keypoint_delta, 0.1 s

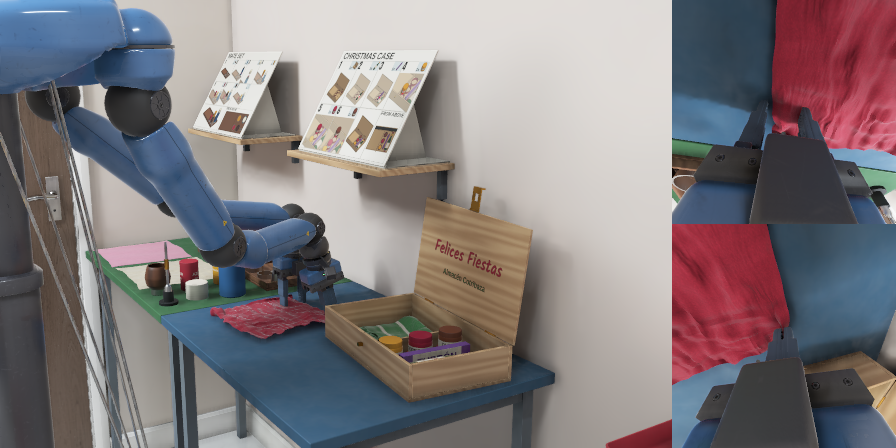R -20 631 1885, 22 97 13, 83 -26 50, 2. L -121 649 2029, 0 100 0, -84 0 -54, 45. Base. Camera 662, 0 21 98, 100 1 0

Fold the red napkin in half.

R501500500495502498503500503 L494503496517501512481501488 B500500500
